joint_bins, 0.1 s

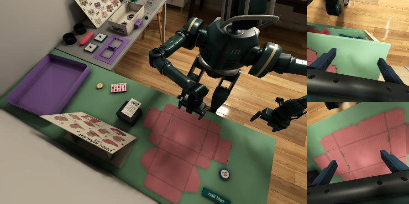R joints 97 12 -84 83 -84 98 -107, 468 1 941, 0 0 -100, 2 100 0, 110. L joints 11 104 -10 130 102 -82 36, 307 370 898, 0 0 -100, 0 100 0, 105. Torso joints 292. Base. Camera 849 40 1720, -38 -28 -88, -53 85 -4

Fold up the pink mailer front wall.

127 131 127 136 128 126 154 255 128 128 128 128 128 128 128 162 128 128 128 128
